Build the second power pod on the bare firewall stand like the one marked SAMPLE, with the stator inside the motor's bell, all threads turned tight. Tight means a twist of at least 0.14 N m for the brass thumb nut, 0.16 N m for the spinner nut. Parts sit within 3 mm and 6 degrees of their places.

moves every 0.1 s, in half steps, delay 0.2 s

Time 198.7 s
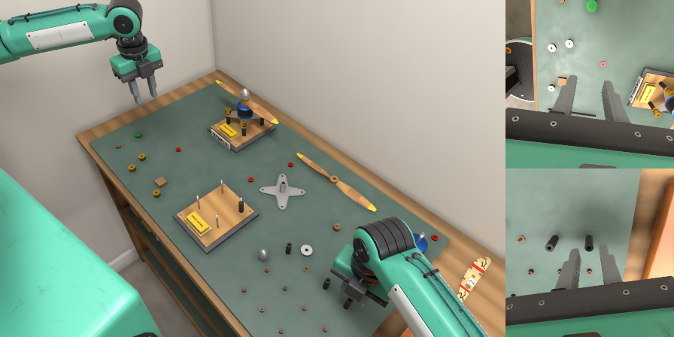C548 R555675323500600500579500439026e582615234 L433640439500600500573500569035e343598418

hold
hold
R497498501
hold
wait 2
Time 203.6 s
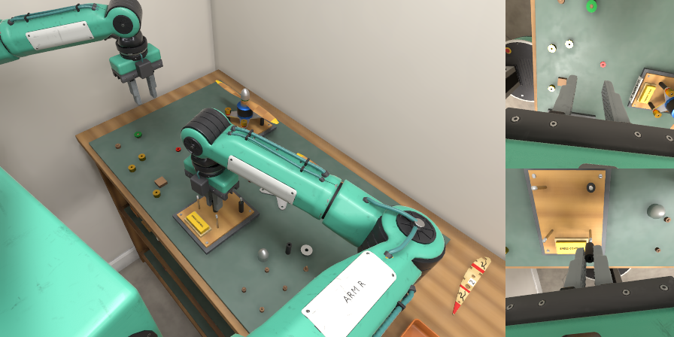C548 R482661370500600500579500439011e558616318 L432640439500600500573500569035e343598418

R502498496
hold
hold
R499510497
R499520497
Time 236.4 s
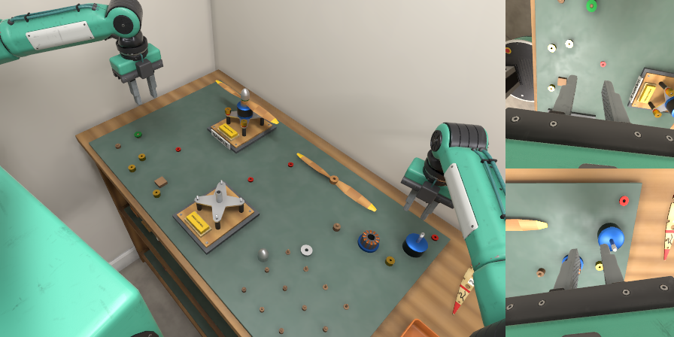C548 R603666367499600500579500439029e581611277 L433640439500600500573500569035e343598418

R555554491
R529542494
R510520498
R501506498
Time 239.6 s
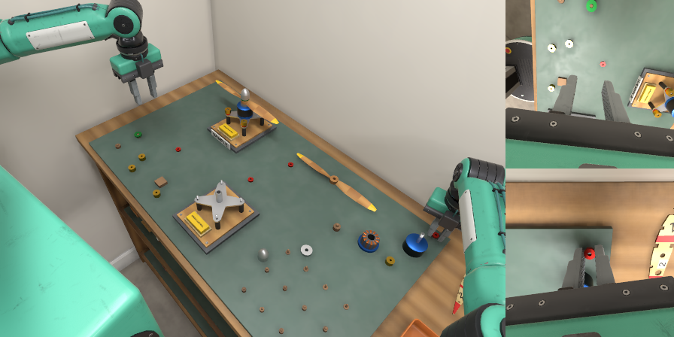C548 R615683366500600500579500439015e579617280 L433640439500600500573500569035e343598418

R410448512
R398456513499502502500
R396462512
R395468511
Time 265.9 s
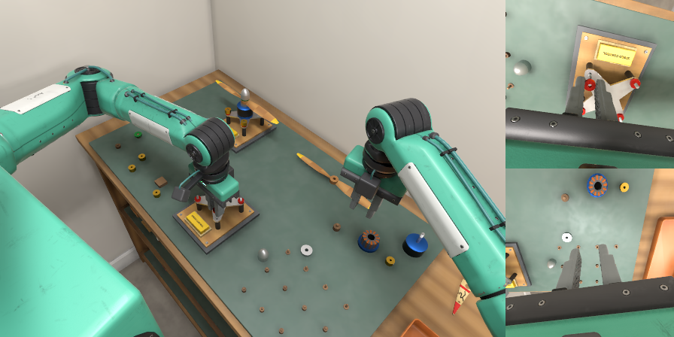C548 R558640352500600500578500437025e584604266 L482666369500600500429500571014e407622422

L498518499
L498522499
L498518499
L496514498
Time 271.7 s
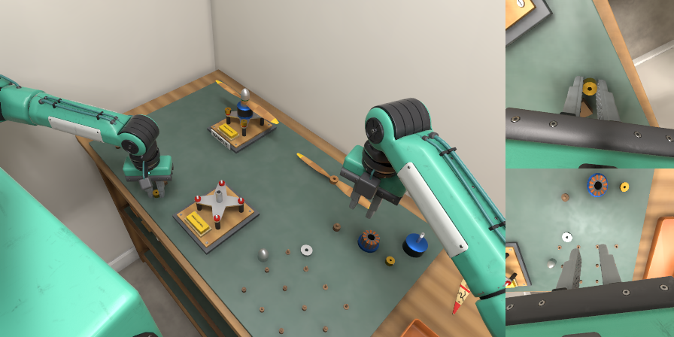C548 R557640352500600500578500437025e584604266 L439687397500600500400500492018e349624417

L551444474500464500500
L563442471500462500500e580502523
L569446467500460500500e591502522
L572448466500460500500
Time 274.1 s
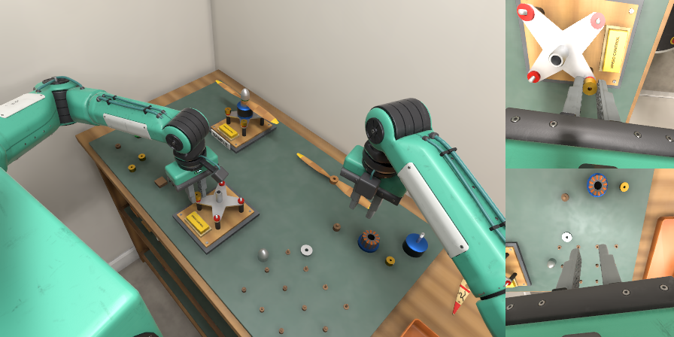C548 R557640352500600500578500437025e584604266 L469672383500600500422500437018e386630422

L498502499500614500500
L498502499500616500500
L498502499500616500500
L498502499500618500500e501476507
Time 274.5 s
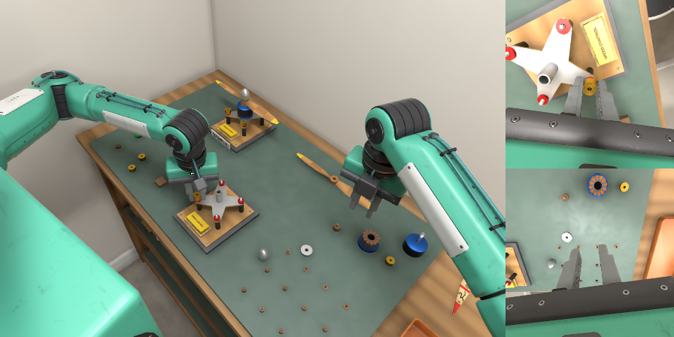C548 R557640352500600500578500437025e584604266 L469672383501600500400501503017e386626423

L498502499500618500500
L497502501500616500500
L497502501500618500500
L497502501500618500500e505478504
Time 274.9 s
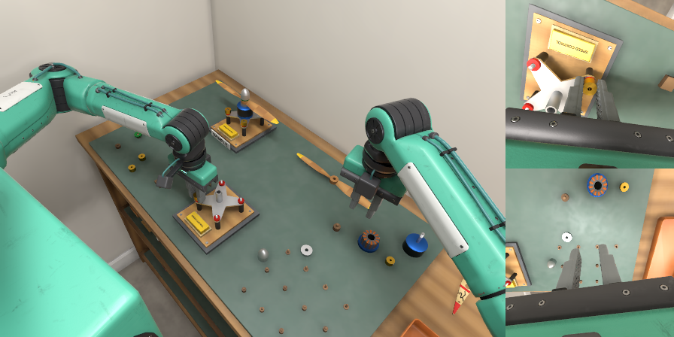C548 R557640352500600500578500437025e584604266 L469672383501600500435500576017e386621425

L497502501500616500500
L497502501500616500500
L497502501500618500500
L497502501500618500500e503482504
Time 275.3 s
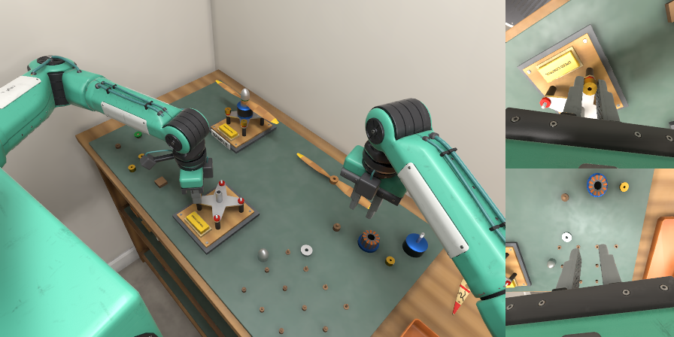C548 R557640352500600500578500437025e584604266 L469672383500600500512500599017e387617425

L497502501500616500500
L497502501500616500500
L497502501500616500500e503480504
L497502501500616500500
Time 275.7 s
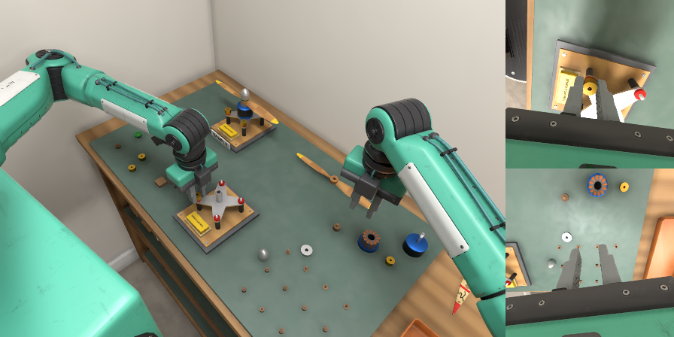C548 R557640352500600500578500437025e584604266 L469672383500600500581500558017e387614426

L497500501500618500500
L497500501500618500500
L497500501500618500500
L497500501500616500500e503480504
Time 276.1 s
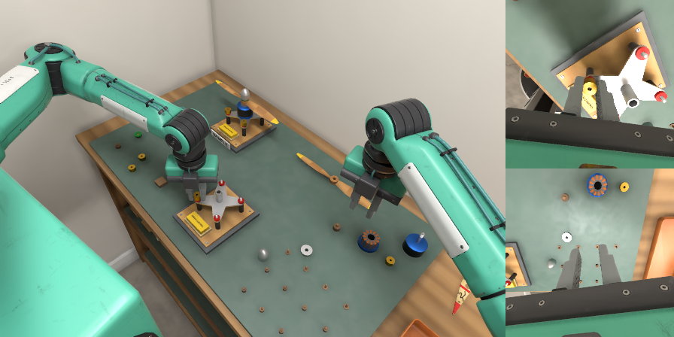C548 R558640352500600500578500437025e584604266 L469672383500600500598500479017e388610427

L497500501500616500500
L497500501500616500500
L497500501500616500500
L497500501500610500511
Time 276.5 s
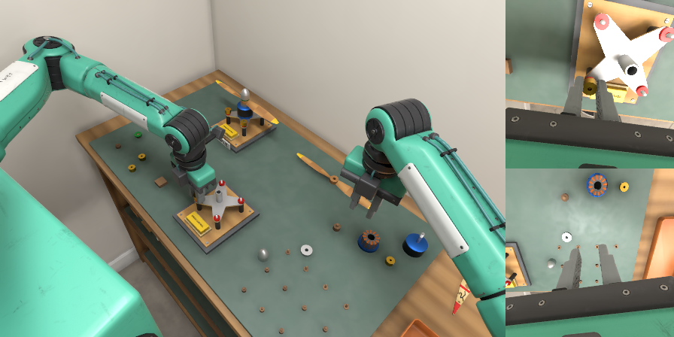C548 R558640352500600500578500437025e584604266 L469672383500600500551500414017e388607427

L497500501500572500500
hold
hold
L497498496500500500500
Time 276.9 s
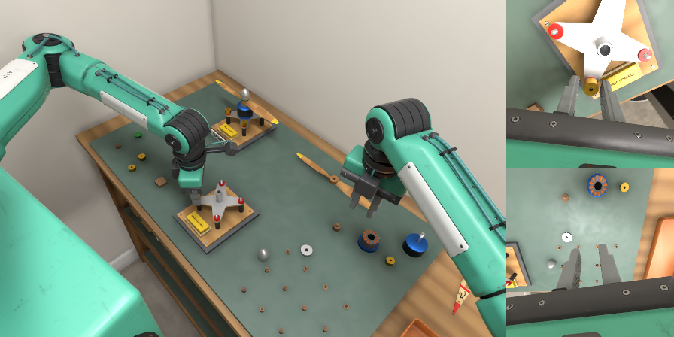C548 R557640352500600500578500437025e584604266 L469672383500600500501500400028e388606427

hold
hold
hold
L498500499500454500500e500502500
L498500499500408500500
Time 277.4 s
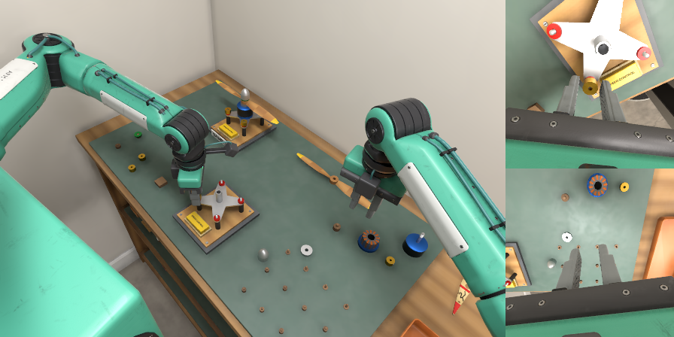C548 R557640352500600500578500437025e584604266 L469672383500600500501500400028e388606427

L498498499500386500500
L498498499500386500500
L498498499500386500500e501510498
L498500499502384501500
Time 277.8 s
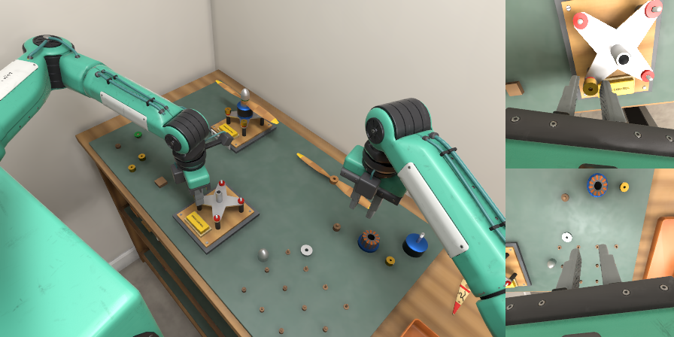C548 R557640352500600500578500437025e584604266 L469672383500600500559500419028e388608427

L498498499502384501500
L499498497500384500500
L498498499501384498500
L498500499500384500500e499514497
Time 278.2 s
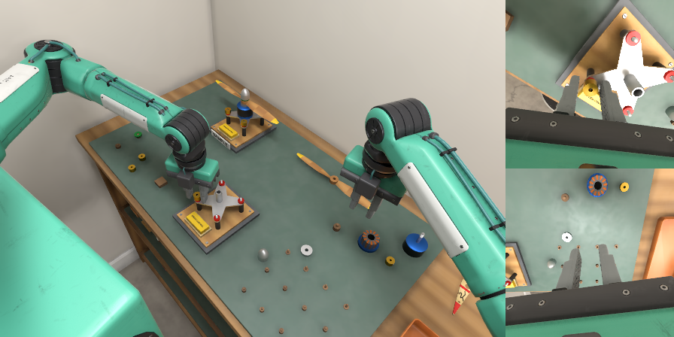C548 R557640352500600500578500437025e584604266 L469672383500600500599500489028e387611427

L498500499500386500500
L499498497500386500500
L499498497500384500500
L498500499500384500500
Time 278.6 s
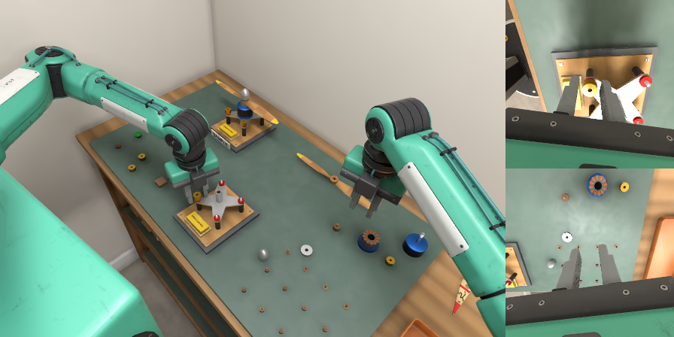C548 R557640352500600500578500437025e584604266 L469672383500600500576500565028e387614426

L498500499500384500500e499514497
L498500499500386500500
L498496499500384500500
L498498499500384500500
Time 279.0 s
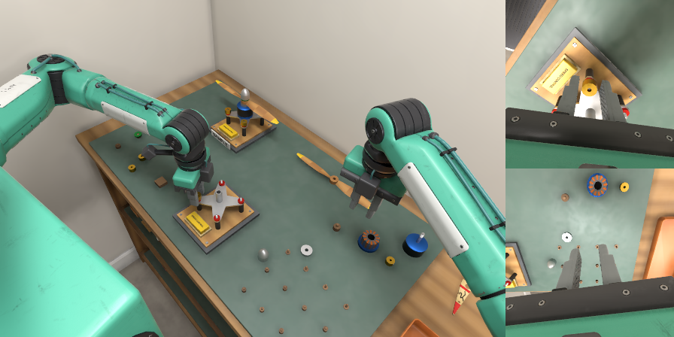C548 R557640352500600500578500437025e584604266 L469672383500600500503500600028e387618425

L499498497500384500500
L497500496500384500500e502514496
L498500499500386500500
L498498499500386500500
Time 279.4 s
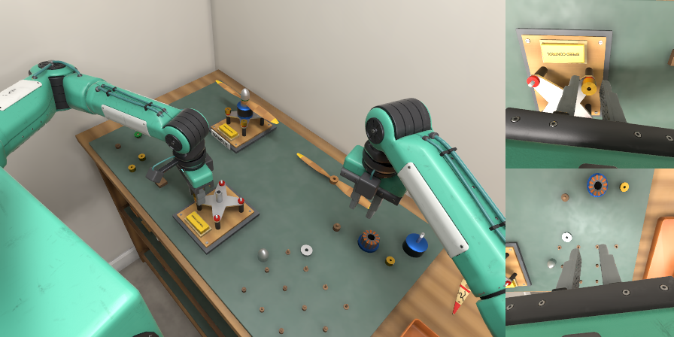C548 R557640352500600500578500437025e584604266 L469672383500600500428500570028e386622424

L498498499500384500500
L498498499500384500500
L498500499500386500500
L498500499500392500500e501518494
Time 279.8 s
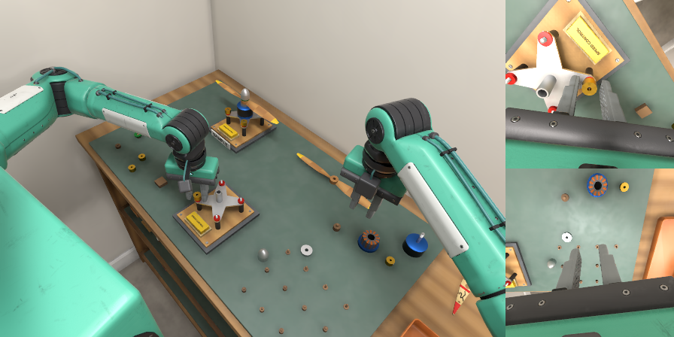C548 R557640352500600500578500437025e584604266 L469672383500600500400500495028e386627423

L499500497500430500500
L498498499502472501500
hold
L498498499501500498471
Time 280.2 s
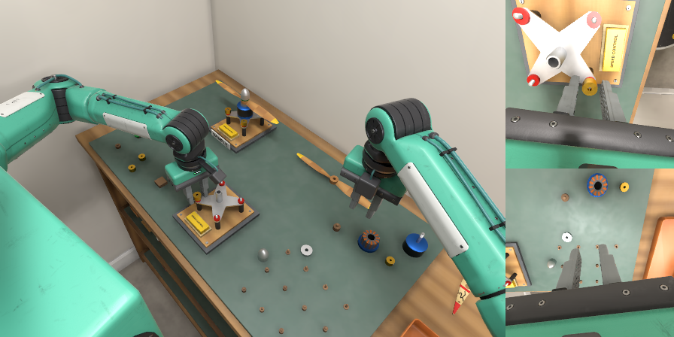C548 R557640352500600500578500437025e584604266 L469672383500600500421500438028e386629422

hold
hold
hold
hold
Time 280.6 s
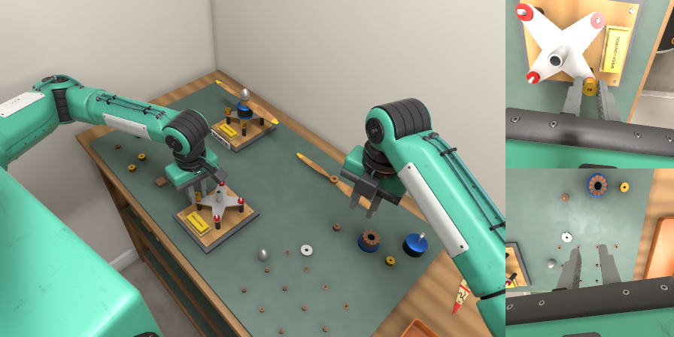C548 R557640352500600500578500437025e584604266 L469672383501600500422501438019e386629422

hold
L498498499500546500500
L498498499500592500500
L498498499500614500500
L498498499500614500500e503474508
L498498499500616500500
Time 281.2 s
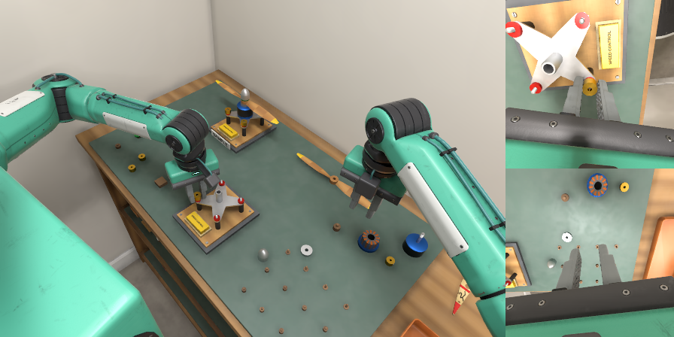C548 R557640352500600500578500437025e584604266 L469672383501600500403501474019e386627423

L496498498500616500500
L496498498500616500500
L496498498500616500500
L496498498500616500500e504474506
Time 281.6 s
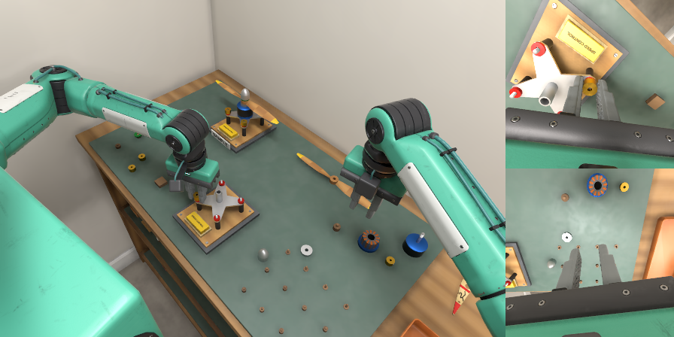C548 R558640352500600500578500437025e584604266 L469672383501600500416501554019e386622424

L496498498500616500500
L496498500500616500500
L496498500500614500500
L496498500500614500500
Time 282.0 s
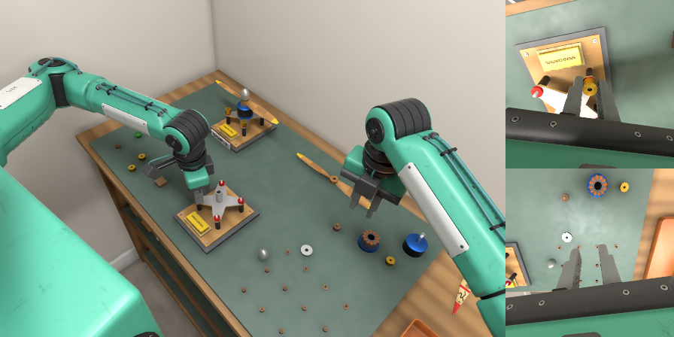C548 R558640352500600500578500437025e584604266 L469672383500600500483500599019e387618425

L496498500500616500500e505480503
L496498500500616500500
L497498501500616500500
L497498501500614500500
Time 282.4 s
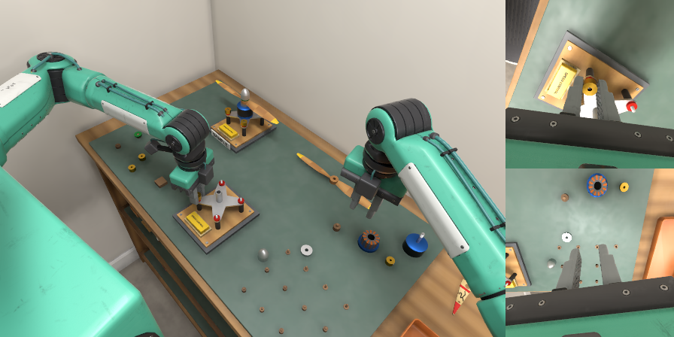C548 R558640352500600500578500437025e584604266 L469672383501600500561500579019e387614426

L497498501500616500500e503480504
L497498501500616500500
L497498501500616500500
L497496501500614500500
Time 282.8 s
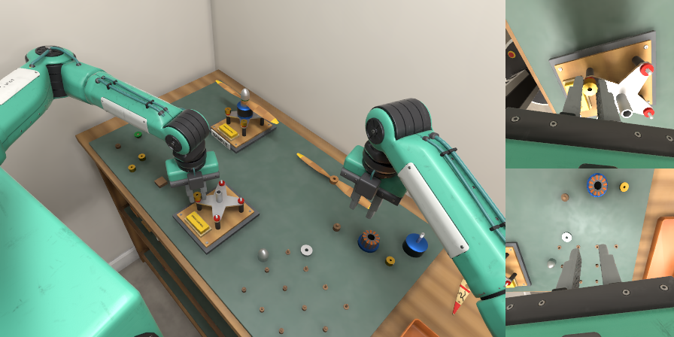C548 R557640352500600500578500437025e584604266 L469672383500600500600500509019e388611427

L497496501500614500500e504484502
L497496501500616500500
L497496501500616500500
L497496501500616500500e504484502
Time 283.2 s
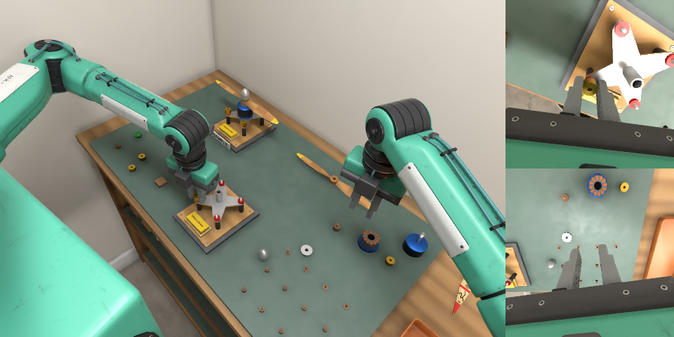C548 R558640352500600500578500437025e584604266 L469672383500600500574500433019e388608427

L497496501500608500510
L497496501500570500500
hold
hold
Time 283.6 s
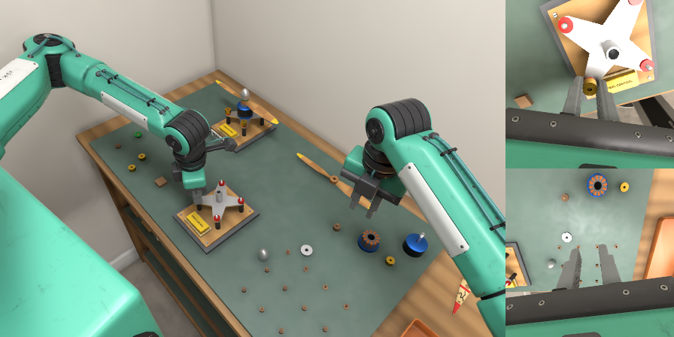C548 R557640352500600500578500437025e584604266 L469672383500600500506500400029e389605427

hold
hold
L498500499501454498500
L498500499501408498500e498510499
L496498498500386500500
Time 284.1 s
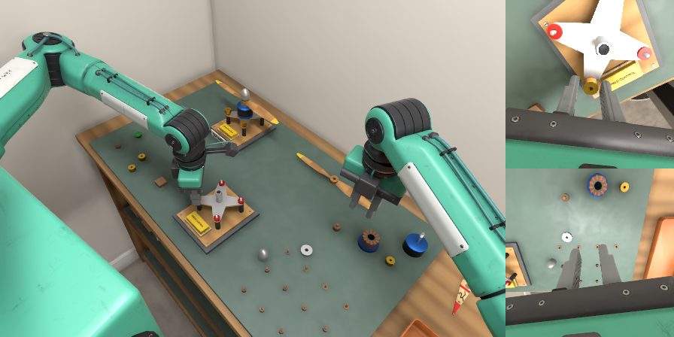C548 R557640352500600500578500437025e584604266 L469672383500600500504500400029e388606427

L499498497500386500500
L499498497500386500500
L498500499500384500500e501512498
L498498499500384500500
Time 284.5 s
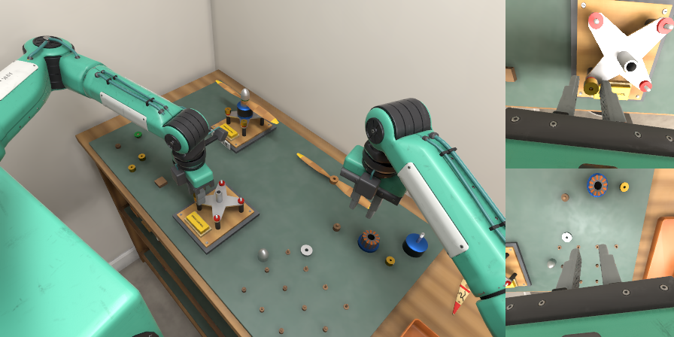C548 R557640352500600500578500437025e584604266 L469672383500600500574500433029e388609427

L498498499500384500500
L498498499500386500500
L498500499500386500500
L498500499500384500500e502514496
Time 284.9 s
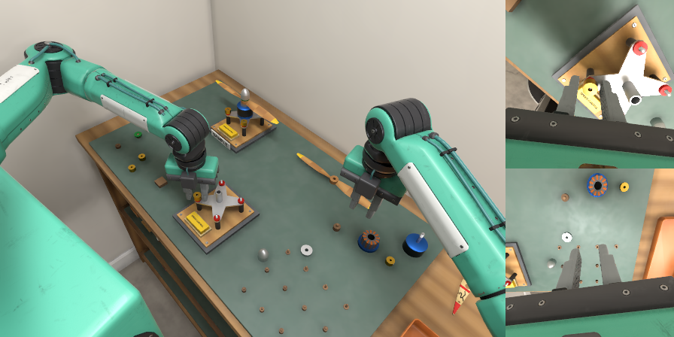C548 R557640352500600500578500437025e584604266 L469672383500600500600500509029e387612427

L499498497500384500500
L499498497500384500500
L497500496500384500500
L498498499502384501500e498514499
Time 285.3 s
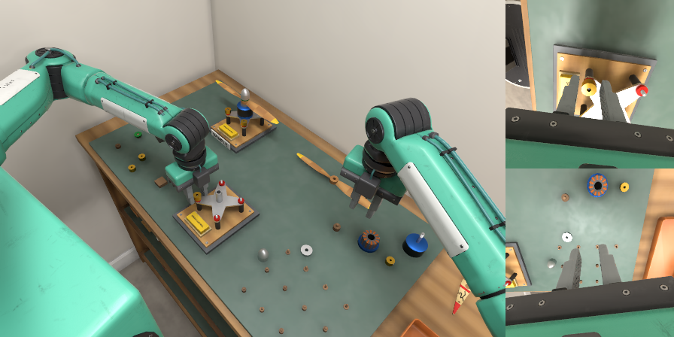C548 R557640352500600500578500437025e584604266 L469672383500600500561500579029e387615426

L498498499500386500500
L500498500500386500500
L498500499500384500500
L498500499500384500500
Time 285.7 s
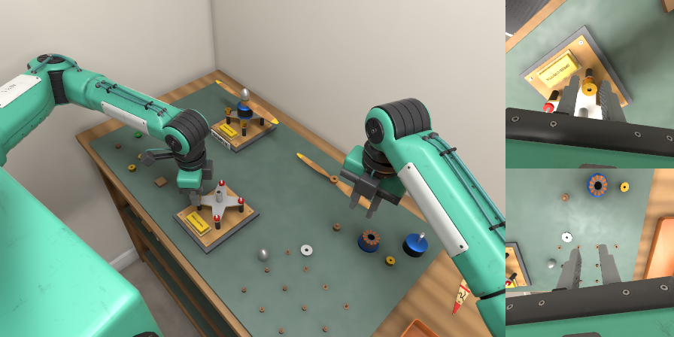C548 R557640352500600500578500437025e584604266 L469672383501600500483500599029e386619425

L496498498500384500500e500516496
L499498497500384500500
L499498497500384500500
L498498499500386500500
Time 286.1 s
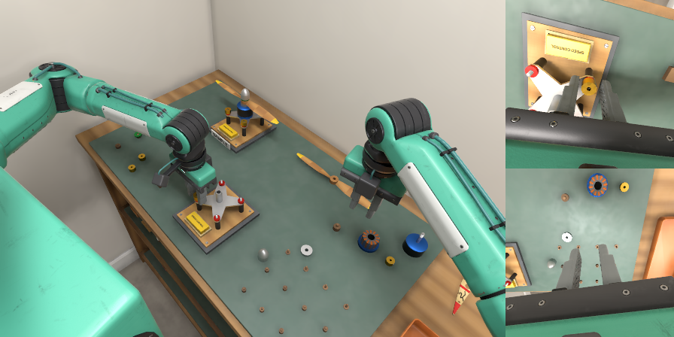C548 R557640352500600500578500437025e584604266 L469672383500600500416500554029e386623424

L498498499500386500500e498518495
L498500499500384500500
L498500499502392501500
L498498499500430500500
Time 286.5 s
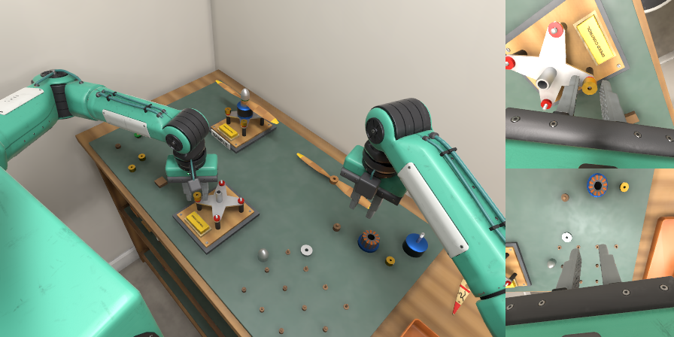C548 R557640352500600500578500437025e584604266 L469672383500600500403500475029e386627423

L498498499
L498498499501496498500
L498500499503500499471
hold
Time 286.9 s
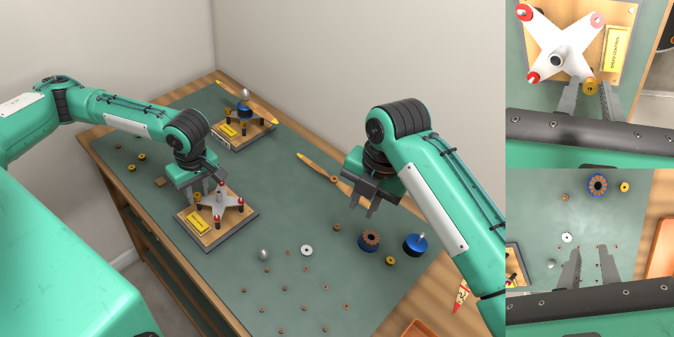C548 R557640352500600500578500437025e584604266 L469672383500600499422500438029e386629422

hold
hold
hold
hold
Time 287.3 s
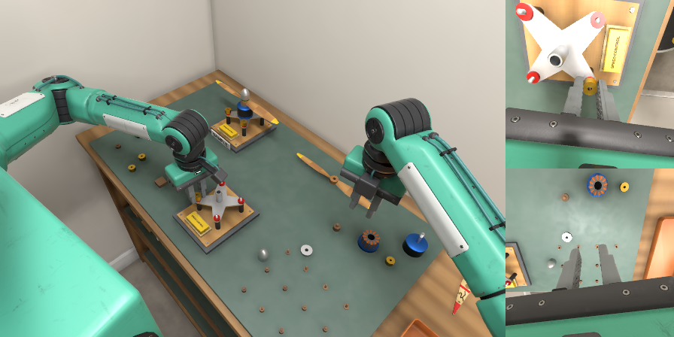C548 R557640352500600500578500437025e584604266 L469672383501600501422501438017e386629422

L498498499500546500500
L498498499500592500500e501478507
L498498499500614500500
L496498498500614500500
L496498498500616500500
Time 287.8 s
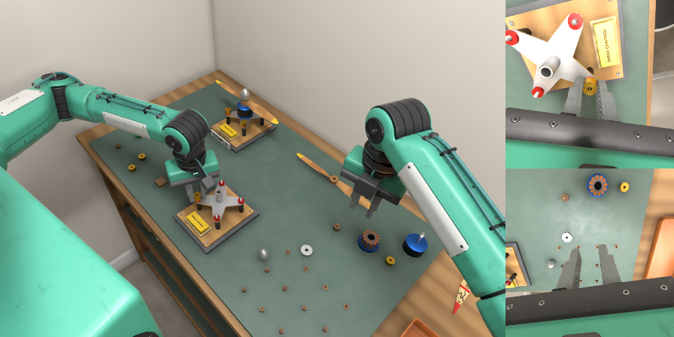C548 R557640352500600500578500437025e584604266 L469672383501600500401501485017e386626423

L496498498499616502500e505474507
L496498498499616502500
L496498498500616500500
L496498498500614500500
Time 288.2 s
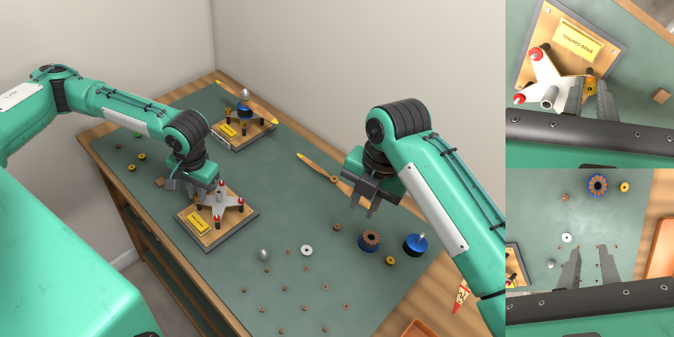C548 R558640352500600500578500437025e584604266 L469672383501600500422501562017e386622425

L496498498500614500500
L496498500500616500500e505476504
L496498500500616500500
L496498500500616500500
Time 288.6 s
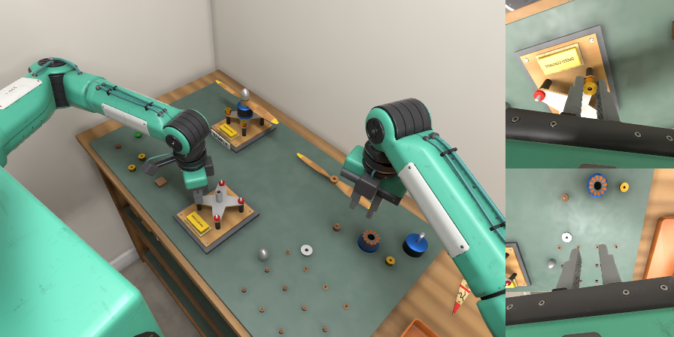C548 R558640352500600500578500437025e584604266 L469672383501600500493500600017e387618425

L496498500500616500500
L496498500500616500500
L496498500500614500500e505480503
L496498500500614500500
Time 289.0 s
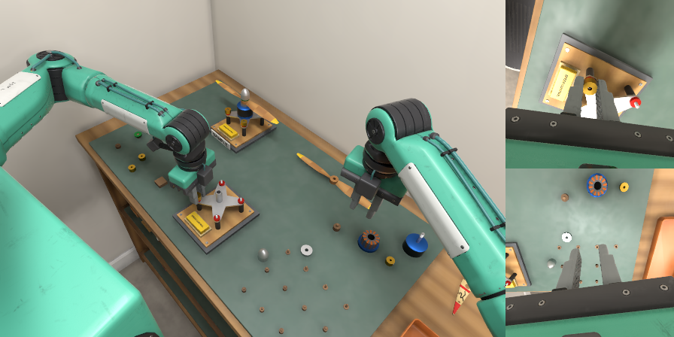C548 R558640352500600500578500437025e584604266 L469672383501600500569500573017e387615426

L497498501500616500500
L496498503500616500500
L496498503500616500500e503478504
L496498503500616500500
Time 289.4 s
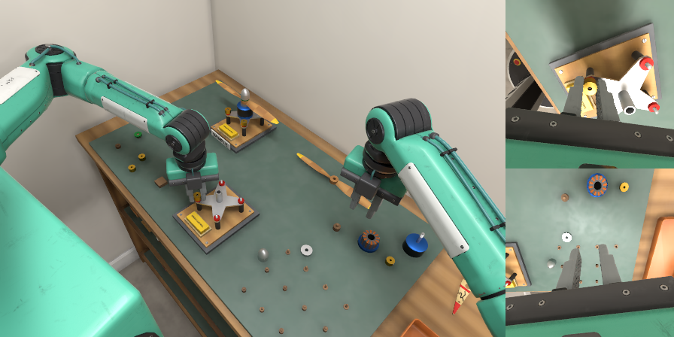C548 R557640352500600500578500437025e584604266 L469672383500600500600500499017e388611427

L497498501501616498500
L497496501501614498500
L497496501500614500500
L497496501500616500500
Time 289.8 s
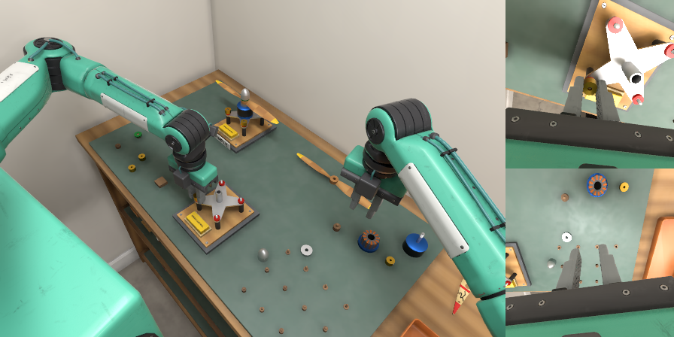C548 R558640352500600500578500437025e584604266 L469672383500600500567500426017e388608427

L497496501500608500511e504480502
L497496501500570500500
hold
hold
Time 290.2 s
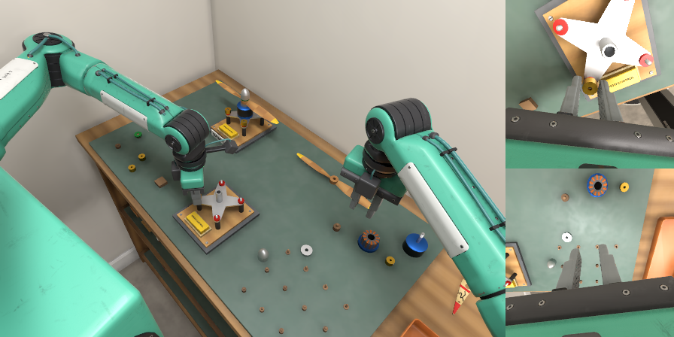C548 R557640352500600500578500437025e584604266 L469672383500600500503500400028e389604427

hold
hold
L499500497501454498500
L498500499501408498500
L498498499500386500500
